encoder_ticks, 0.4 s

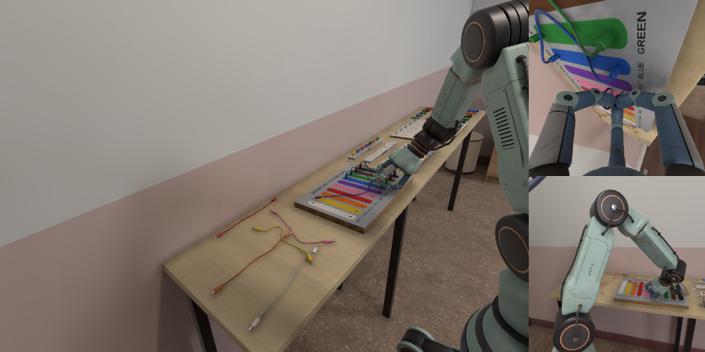R joints 54 13 120 63 59 118, 362 -232 49, 52 36 -77, -75 63 -21, 4, tips 0 -11 133, 6 4 132, -10 6 133. Torso joints 87. Base. Camera 53 584 495, 66 -62 -42, -72 -69 -9
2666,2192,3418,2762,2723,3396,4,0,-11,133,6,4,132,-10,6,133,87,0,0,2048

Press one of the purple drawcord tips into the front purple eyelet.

2666,2191,3418,2762,2723,3397,0,0,-4,127,6,3,132,-3,-2,126,87,0,0,2048
